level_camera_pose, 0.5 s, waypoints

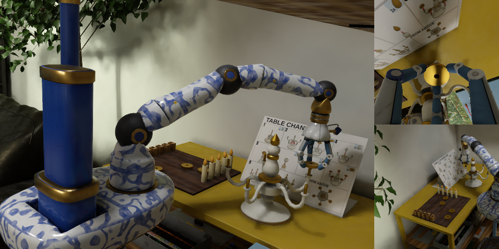R 460 400 1154, -1 100 1, -14 0 -99, 46, tips 0 -31 147, 27 15 146, -27 16 146. Base. Camera 582, 2 25 97, 100 -7 0
R615600539499600501486500401046t500500500i500500500m500500500 B500500500

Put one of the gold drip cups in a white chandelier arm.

R615601539499600501486501401031t500511496i488493495m513492494
